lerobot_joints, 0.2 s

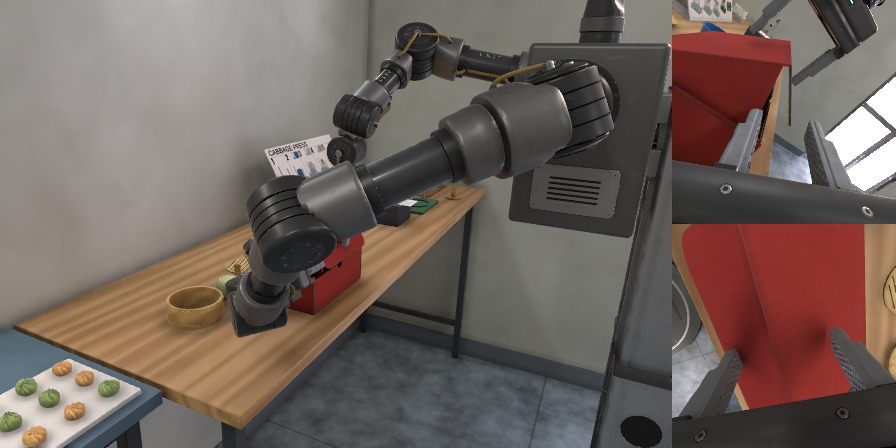R joints 105 -6 -129 88 -51 4 -86, 560 -12 151, 22 0 -98, 98 1 22, 84. L joints 66 36 -126 72 41 50 -76, 527 131 126, -1 -100 -6, -90 -2 43, 41. Torso joints 852. Base. Camera 8 998 549, 44 -84 -31, -88 -47 2
{"right_j1.pos": 104.6, "right_j2.pos": -6.0, "right_j3.pos": -128.7, "right_j4.pos": 87.5, "right_j5.pos": -51.1, "right_j6.pos": 3.7, "right_j7.pos": -86.5, "right_grip.pos": 76, "left_j1.pos": 66.3, "left_j2.pos": 36.4, "left_j3.pos": -126.0, "left_j4.pos": 72.1, "left_j5.pos": 41.2, "left_j6.pos": 50.0, "left_j7.pos": -76.4, "left_grip.pos": 37, "t1.pos": 851.8, "forward.pos": 0.0, "left.pos": 0.0, "turn_left.pos": 0.0}

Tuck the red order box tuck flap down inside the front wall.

{"right_j1.pos": 104.5, "right_j2.pos": -6.0, "right_j3.pos": -128.8, "right_j4.pos": 87.6, "right_j5.pos": -51.0, "right_j6.pos": 3.3, "right_j7.pos": -86.4, "right_grip.pos": 76, "left_j1.pos": 78.0, "left_j2.pos": 34.4, "left_j3.pos": -134.2, "left_j4.pos": 76.5, "left_j5.pos": 27.5, "left_j6.pos": 44.2, "left_j7.pos": -87.1, "left_grip.pos": 74, "t1.pos": 851.6, "forward.pos": 0.0, "left.pos": 0.0, "turn_left.pos": 0.0}
